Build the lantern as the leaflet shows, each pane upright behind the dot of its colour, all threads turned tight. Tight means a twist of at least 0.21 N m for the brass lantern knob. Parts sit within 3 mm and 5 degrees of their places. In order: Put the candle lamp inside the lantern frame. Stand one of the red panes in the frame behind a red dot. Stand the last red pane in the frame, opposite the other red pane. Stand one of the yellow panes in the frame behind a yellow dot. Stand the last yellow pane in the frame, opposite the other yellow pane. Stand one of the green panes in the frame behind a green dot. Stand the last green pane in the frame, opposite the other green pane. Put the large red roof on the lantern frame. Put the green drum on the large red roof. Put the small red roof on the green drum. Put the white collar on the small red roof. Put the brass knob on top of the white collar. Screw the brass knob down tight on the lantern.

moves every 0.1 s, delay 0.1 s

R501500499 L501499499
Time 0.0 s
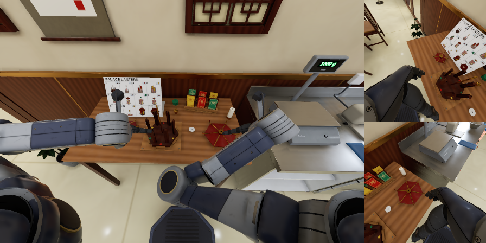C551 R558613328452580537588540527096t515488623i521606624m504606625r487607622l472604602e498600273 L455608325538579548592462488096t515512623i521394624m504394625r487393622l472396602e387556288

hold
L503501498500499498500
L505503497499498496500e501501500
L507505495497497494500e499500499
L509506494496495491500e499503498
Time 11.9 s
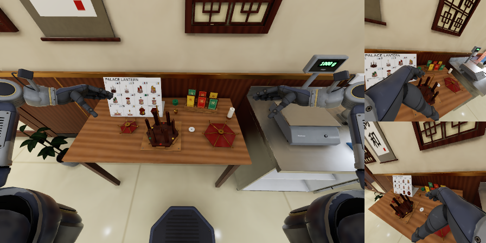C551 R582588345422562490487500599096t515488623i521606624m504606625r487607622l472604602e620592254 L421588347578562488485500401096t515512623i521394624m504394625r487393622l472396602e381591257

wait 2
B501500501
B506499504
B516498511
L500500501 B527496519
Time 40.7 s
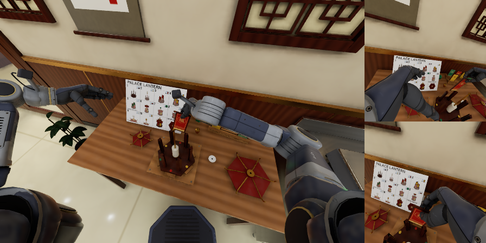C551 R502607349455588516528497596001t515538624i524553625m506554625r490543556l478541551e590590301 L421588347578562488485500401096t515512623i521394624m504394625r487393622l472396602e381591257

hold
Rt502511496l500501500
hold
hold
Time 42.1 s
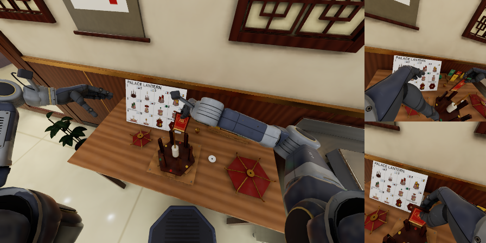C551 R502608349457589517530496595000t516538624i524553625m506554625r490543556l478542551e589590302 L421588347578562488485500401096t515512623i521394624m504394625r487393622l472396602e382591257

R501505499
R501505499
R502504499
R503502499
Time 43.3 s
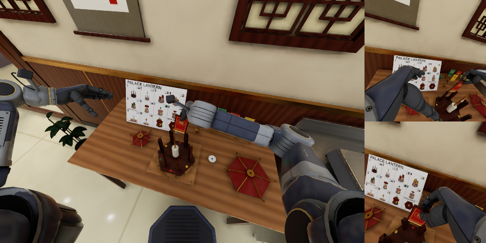C551 R501613350463592516531496595001t516538623i524553625m506554625r490543556l478542551e586590303 L421588347578562488485500401096t515512623i521394624m504394625r487393622l472396602e382591257

R497503500499500497500e494494506
R498503500500500498500
R499501499500500499500
hold
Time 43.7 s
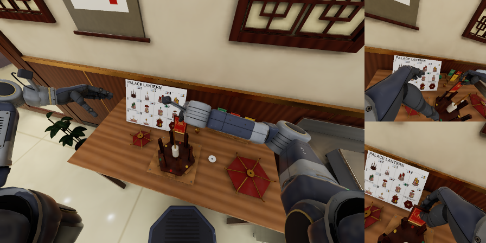C551 R500614350467593515531496595001t516538623i524553625m506554625r490543556l478542551e584588305 L421588347578562488485500401096t515512623i521394624m504394625r487393622l472396602e382591257

R501499499
hold
R499503500500500499500t502510497i498494498m499494497
R495509501499500496500
R493518501499500494500
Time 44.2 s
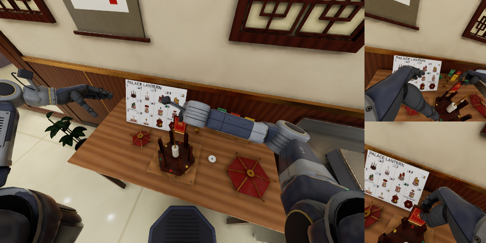C551 R499615350468594515531496595001t516538624i524553625m506554625r490543556l478542551e582588306 L421588347578562488485500401096t515512623i521394624m504394625r487393622l472396602e382591257

R495527500
R498534499500500498500e498512495
R501536499e501512494
R502536499e501514492
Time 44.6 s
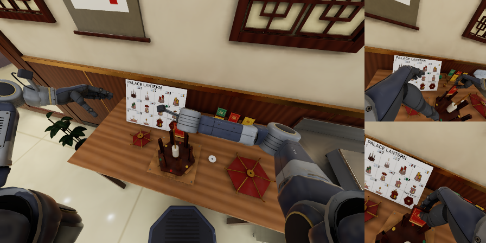C551 R497628351473595514530495595001t516538624i523553625m506553625r490543556l478542551e580593305 L421588347578562488485500401096t515512623i521394624m504394625r487393622l472396602e382591257

R501535499e500515491
R501532499e500513492
R501525499e500510494
R501516499
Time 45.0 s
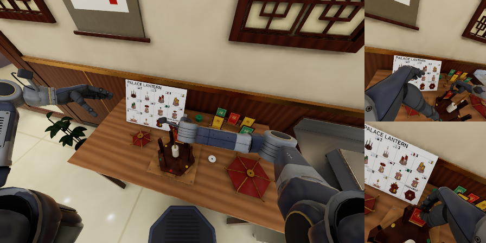C551 R497643351473595513530495595001t516538624i523553625m506553625r490543556l478542551e580598301 L421588347578562488485500401096t515512623i521394624m504394625r487393622l472396602e382591257

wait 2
R501500499t501509497i499496498m500496498
Rt500503499i500498499m500498499
Rt500499500i500501500m500501500
Rt500498500i500502500m500502500
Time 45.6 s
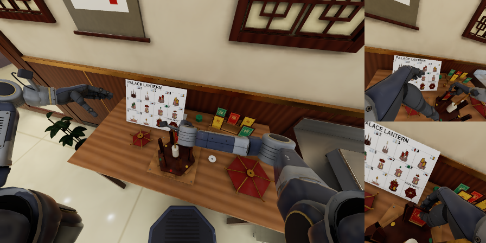C551 R497646351473595514530495595002t515537624i524554625m506554625r490543556l478542551e580599301 L421588347578562488485500401096t515512623i521394624m504394625r487393622l472396602e382591257

Rt500497500i500503500m500503500
Rt500496500i500504500m500504500
Rt500495500i500507500m500507500r500500503l500500502
Rt500497500i500506500r500498506l501498505
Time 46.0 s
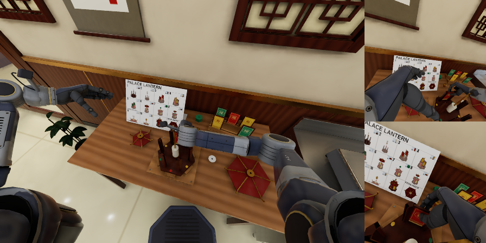C551 R497646351473595514530495595012t515532624i524559625m506559625r490543557l478542551e580599301 L421588347578562488485500401096t515512623i521394624m504394625r487393622l472396602e382591257

Rr500496505l501496505
Rr500498505l501498504
R501498499m500501500r500501503l500500503
R501490499i500501500r500501503l500500503
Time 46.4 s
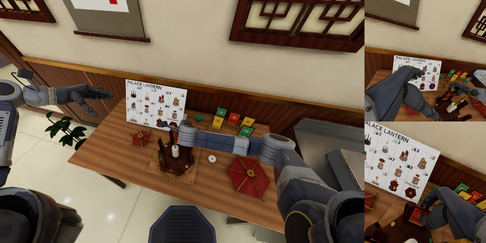C551 R497646351473595514530495595017t515531624i524563625m506563625r490541563l479539557e580599301 L421588347578562488485500401096t515512623i521394624m504394625r487393622l472396602e382591257

R502479499r500500502
R505472501t500499500e504488506
R511470504r500499501e509486505
R524474508499501500500e518487499
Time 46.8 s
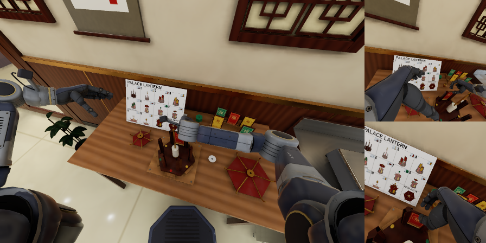C551 R499635352473595514530495595018t515530624i524563625m506563625r490541565l478539559e582595303 L421588347578562488485500401096t515512623i521394624m504394625r487393622l472396602e382591257

R536478512499502501500e527489492
R544483516499502501500e531490487
R547487517500502501500e530491484
R548491517500503501500e529494481
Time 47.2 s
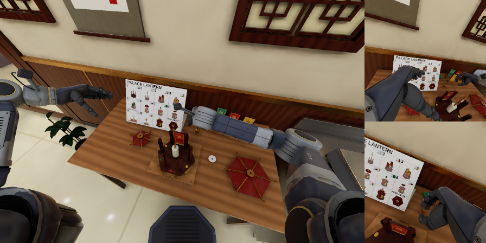C551 R516627358473595513533496594018t515530624i524563625m506563625r490540566l478539559e595590297 L421587347578562488485500401096t515512623i521394624m504394625r487393622l472396602e381591257

R548493518499503500500e526495481
R547495518499502500500e523495481
R547497518500502501500e521495481
R548499518500503501500e519495482
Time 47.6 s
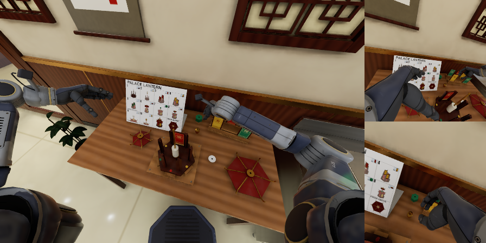C551 R537625367472595513537498593018t515530624i524563625m506563625r490540566l478539559e605588289 L421588347578562488485500401096t515512623i521394624m504394625r487393622l472396602e382591257

R549499518499503500500e516495484
R548501517499502500500e513496486
R548503517500502500500e511497487
R548504518500503500500e508497490
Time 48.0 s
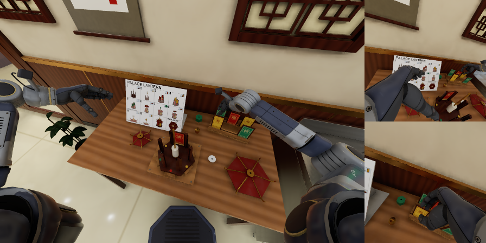C551 R558626375472595513540499592018t515530624i524563625m506563625r490540566l478539559e612586282 L421588347578562488485500401096t515512623i521394624m504394625r487393622l472396602e381591257

R547505518500503501500e506497493
R546509517500503501500e504499495
R546512517e501501498
R541516515500502500500e499502500
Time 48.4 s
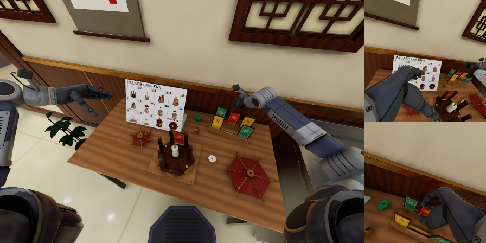C551 R578630383472595514543500590018t515530624i524564625m506563625r490540566l478539559e614585279 L421587347578562488485500401096t515512623i521394624m504394625r487393622l472396602e381591257

R534519512499502500500
R522518507
R511515503
R504510500501501500500
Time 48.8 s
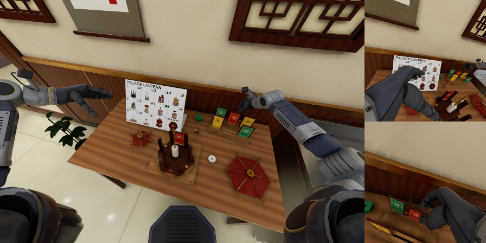C551 R589638387472595513545501589018t515530624i524564625m506563625r490540566l478539559e612587279 L421587347578562488485500401096t515512623i521394624m504394625r487393622l472396602e381591257

R501505499
R501501499
hold
hold
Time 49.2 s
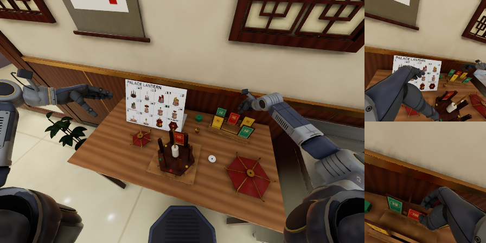C551 R589639387472595514545500589018t515530624i524564625m506563625r490540566l478539559e612589279 L421587347578562488485500401096t515512623i521394624m504394625r487393622l472396602e381591257

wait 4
R499499499
hold
hold
hold
R496505504500498500500
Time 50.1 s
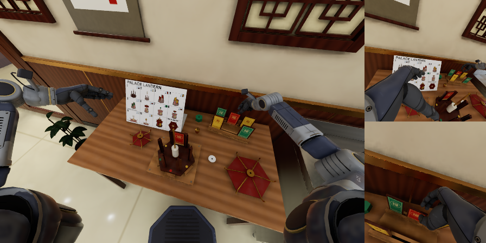C551 R589639387472595514545500589018t515530624i524564625m506563625r490540566l478539559e612588279 L421587347578562488485500401096t515512623i521394624m504394625r487393622l472396602e381591257

R492511508500497499500
R493515507500498500500
R497516504500499500500
R499515501
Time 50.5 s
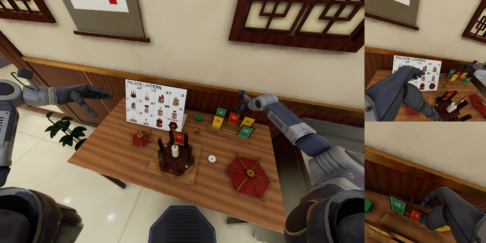C551 R587644390472595512543501590018t515530624i524564625m506563625r490540566l478539559e609591283 L421588347578562488485500401096t515512623i521394624m504394625r487393622l472396602e381591257

R500512499e497503502
R500507498e499500501
hold
hold
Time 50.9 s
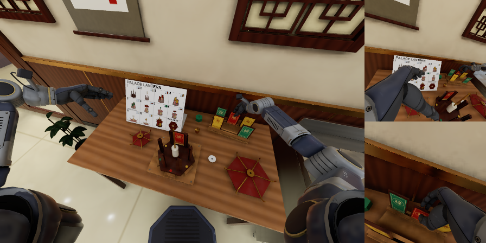C551 R586649390472595513542500591018t515530624i524564625m506563625r490540566l478539559e608591283 L421587347578562488485500401096t515512623i521394624m504394625r487393622l472396602e381591257

R500500499
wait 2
Rt500503500i500497500m500497500
Rt500504500i500496500m500496500
Ri500496500m500496500
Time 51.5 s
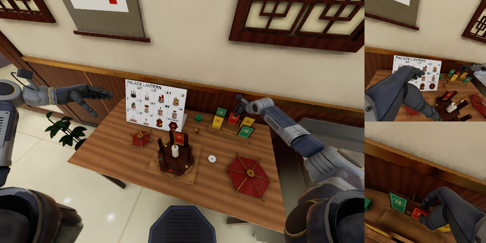C551 R586649390472595513543500591014t515532624i524561625m506561625r490540566l478539559e608591283 L421587347578562488485500401096t515512623i521394624m504394625r487393622l472396602e381591257

Rt500503500i500496500m500496500
Rt500503500i500496500m500496500
Rt500503500i500496500m500496500
Rt500503500i500496500m500496500
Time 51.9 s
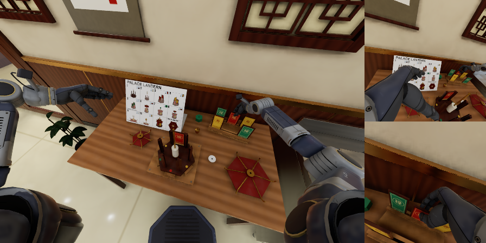C551 R586649390472595513542500591005t515536624i524556625m506556625r490540566l478539559e608591283 L421587347578562488485500401096t515512623i521394624m504394625r487393622l472396602e381591257

Rt500503500i500495500m500496500
Rt500499500i500495500m500501500
Rt500504499i499499499m500499499
Rt501510497i499498498m500497498r500500498l501501498
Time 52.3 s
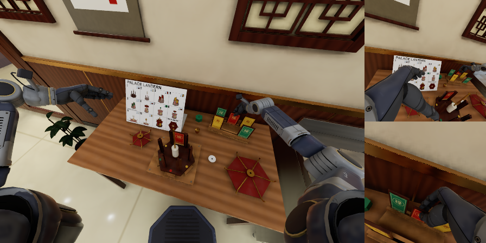C551 R586649390472595513543500591003t515535624i524553626m506555625r490540566l478539559e608591283 L421587347578562488485500401096t515512623i521394624m504394625r487393622l472396602e381591257

Rt501514495i499497497m500494497r500500497
R500498499t501512496i499495498r500500497l501501497
R500489499r500500497
R500480499i498494498r500500497l500500498
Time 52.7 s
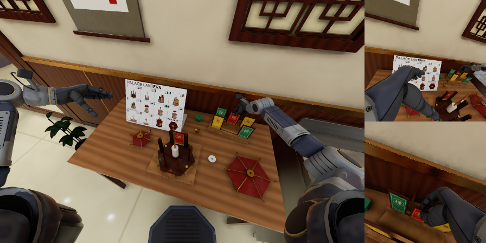C551 R586647390472595513542500591001t516538624i524554625m507554625r490540562l479540556e608591283 L421587347578562488485500401096t515512623i521394624m504394625r487393622l472396602e381591257

R501475498r500500497l500500498
R500473496r500500497l500500498
R496467491500499500500e509486496
R492461485r500501497l500501498e512484493
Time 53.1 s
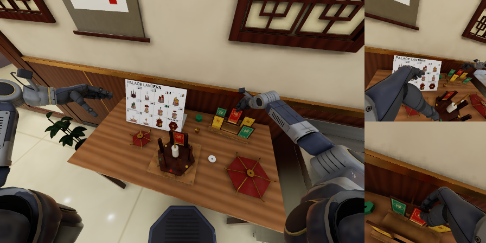C551 R585635389472595513542500591001t515538624i523554625m507554625r490540559l479540554e611586281 L421587346578562488485500401096t515512623i521394624m504394625r487393622l472396602e381591257

R490457479500499501500e513484490
R488456475500499502500e513485488
R486456473500498502500r499501499l500501498e512484488
R485456473500498502500e511484489
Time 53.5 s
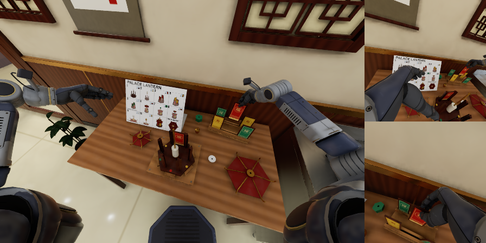C551 R580616379470595513541500591001t515538624i523554625m507554625r490541557l478541552e617580276 L421587347578562488485500401096t515512623i521394624m504394625r487393622l472396602e381591257

R484457472500498502500e509483491
R483458471500498502500r500502499e508483492
R481459470500498502500e507483493
R480460470500498502500e506483494
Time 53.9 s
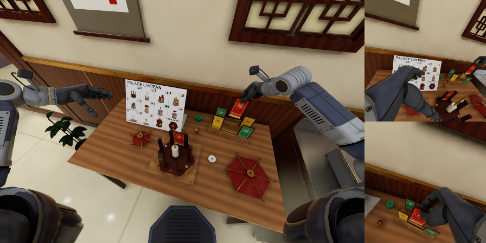C551 R573598367468594513538501592001t515538624i523554625m507554625r490543556l478542551e621572272 L421587347578562488485500401096t515512623i521394624m504394625r487393622l472396602e381591257

R479461469500498503500e504483496
R476463469e503483499
R474465468499498502500e502481501
R472467468499498502500e500480504
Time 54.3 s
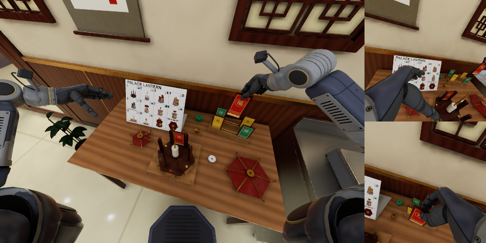C551 R562582353465593512536501593001t515538624i523554625m507554625r490543556l478542550e623564270 L421587347578562488485500401096t515512623i521394624m504394625r487393622l472396602e381591257

R470470468500498502500e499480506
R466474467500498502500e497482509
R463479467500498502500e494480513
R460484468500498502500e491481518
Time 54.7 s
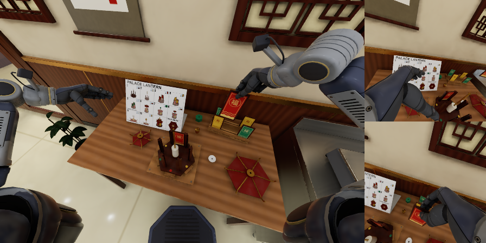C551 R548571339462592512534502594001t515538624i523554625m507554625r490543556l478542550e622556274 L421587347578562488485500401096t515512623i521394624m504394625r487393622l472396602e381591257

R458491470500498502500e488480521
R457498471500498502500e483487528
R456505473500498502500e477491534
R455511475500498503500e472495537
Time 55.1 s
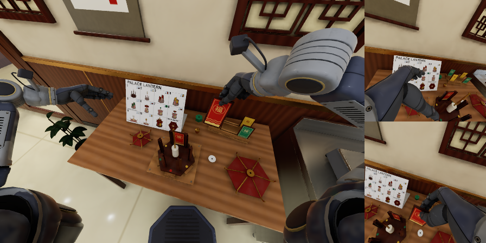C551 R529570327460591511531502595001t515538624i523554625m507554625r490543556l478542550e614549286 L421588347578562488485500401096t515512623i521394624m504394625r487393622l472396602e381591257

R456517478e471488534
R458523480499498502500e468484529
R459528482500498502500
R462531484500498502500
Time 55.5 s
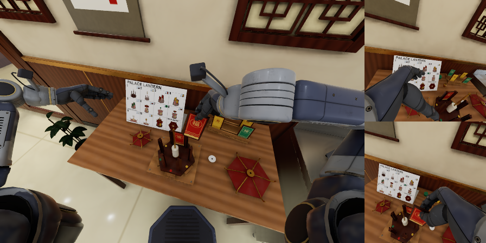C551 R509580319457590510529503596001t515538624i523554625m507554625r490543556l478542550e600544300 L421588347578562488485500401096t515512623i521394624m504394625r487393622l472396602e381591257

R465535486500499502500
R468538488500499502500e460507525
R474539490i499495498m499494497e464518521
R481537493501499501500e473525516
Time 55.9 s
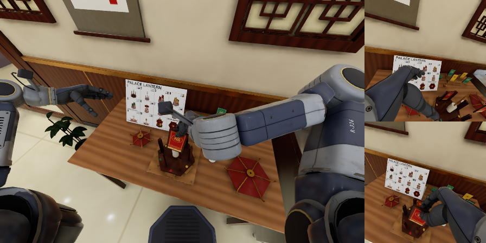C551 R495596314455589509527504596001t516538624i523554625m507554625r490543556l478542550e583548311 L421588347578562488485500401096t515512623i521394624m504394625r487393622l472396602e382591257

R490529495e484520509
R496519497500500501500e494511504
R500511498
R501505499
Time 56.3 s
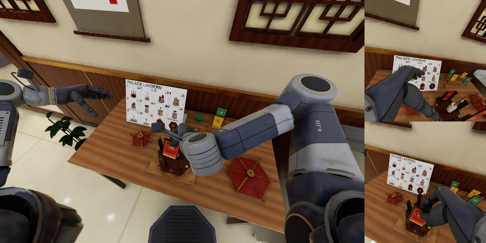C551 R492606313454588509527504596001t516538624i523554625m506554624r490543556l478542550e578554314 L421587347578562488485500401096t515512623i521394624m504394625r487393622l472396602e382591257

hold
hold
hold
hold
hold
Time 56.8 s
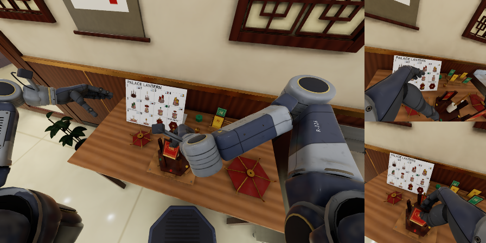C551 R492606313454588509527504596001t516538624i523554625m506554624r490543556l478542550e578554314 L421587347578562488485500401096t515512623i521394624m504394625r487393622l472396602e382591257

hold
hold
R502500499
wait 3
R500500498502499499500
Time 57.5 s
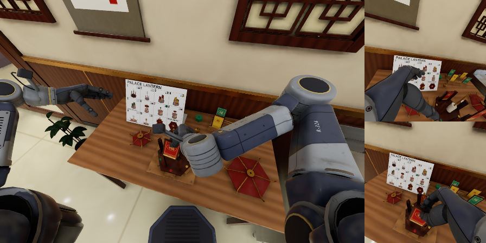C551 R492606313454588509527504596001t516538624i523554625m506554624r490543556l478542550e578554314 L421587347578562488485500401096t515512623i521394624m504394625r487393622l472396602e382591257

R499502499505499498500
R498503499505499499500
R499502499
R501502499501500500500
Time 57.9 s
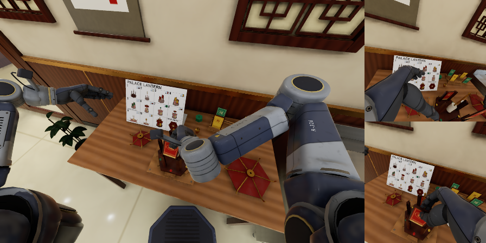C551 R491607313455588513525498597001t516538624i523554625m506554624r490543556l478542550e575554315 L421587347578562488485500401096t515512623i521394624m504394625r487393622l472396602e382591257

R502504499
R502505499
R501504499
R502503499
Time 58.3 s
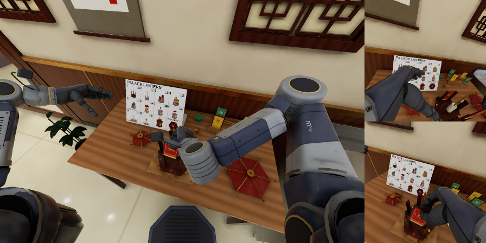C551 R491609313455588514525498597001t516538624i523554625m506554624r490543556l478542550e575555315 L421587347578562488485500401096t515512623i521394624m504394625r487393622l472396602e382591257

R503501498500500499500
R503500498
R501500499500500498500
R500502499499500498500t500510497i500495499
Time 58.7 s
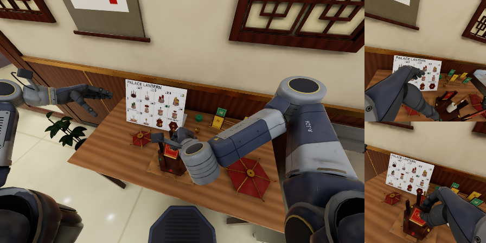C551 R492610313457589514525497597001t516538624i523554625m506554624r490543556l478542550e574555315 L421587347578562488485500401096t515512623i521394624m504394625r487393622l472396602e382591257

R498503500499500497500
R497503500499500497500
R496503500500500497500
R497503500500500497500e491498502
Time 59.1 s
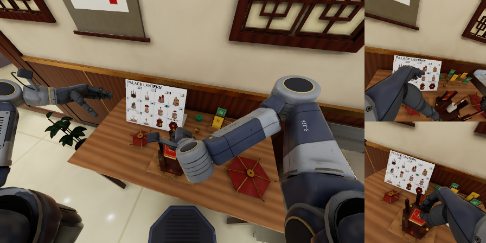C551 R490612314461591513525498597001t515538624i524554626m506554625r490543556l478542550e571555316 L421587347578562488485500401096t515512623i521394624m504394625r487393622l472396602e382591257

R497504499499500497500e492498502
R497503500499500497500e493497502
hold
R500500499
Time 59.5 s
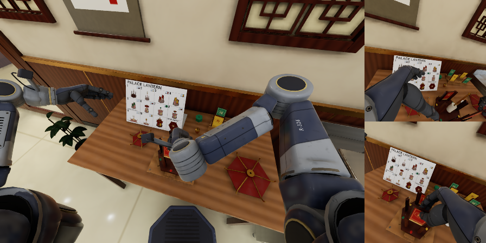C551 R489614314465593511525498597001t515538624i524554626m506554625r490543556l478542550e568555317 L421588347578562488485500401096t515512623i521394624m504394625r487393622l472396602e382591257

hold
hold
R497507501499500497500
R493515502498500494500
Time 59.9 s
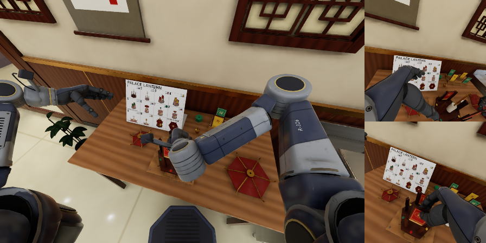C551 R488615314466593511525498597001t515538624i524554626m506554625r490543556l478542550e566555317 L421588347578562488485500401096t515512623i521394624m504394625r487393622l472396602e382591257

R494524501498500495500
R497531500e490514502
R500536500500500499500e493517500
R502537499e495520500
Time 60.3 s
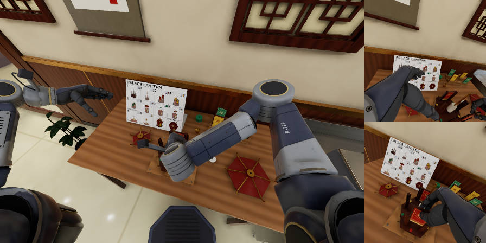C551 R487628315471595509525498597001t515538624i524554626m506554624r490543556l478542550e561561318 L421588347578562488485500401096t515512623i521394624m504394625r487393622l472396602e382591257

R502536498e494520499
R501534499e495518499
R500527499e497515499
R501520499e498511499
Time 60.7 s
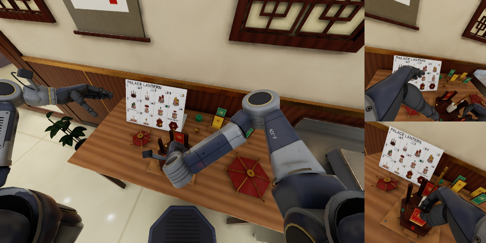C551 R486642315471595509525498597001t515538624i524554626m506553624r490543556l478542550e559569317 L421587347578562488485500401096t515512623i521394624m504394625r487393622l472396602e382591257

R501510499
hold
R501500499
hold
Rt500508497i499497498m500497499
